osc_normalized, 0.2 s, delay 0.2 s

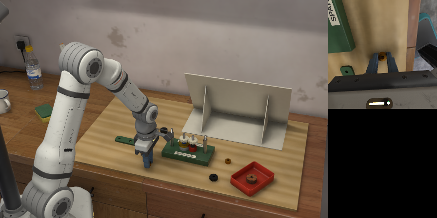R 387 277 25, 0 0 -100, -53 -84 0, 20. Base. Camera 230 -961 1077, 15 82 -55, 98 -19 -2

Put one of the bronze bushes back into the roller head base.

[0.001, 0.001, 0.070, 0.000, 0.000, 0.000, 0.73, 0.000, 0.000, 0.000]
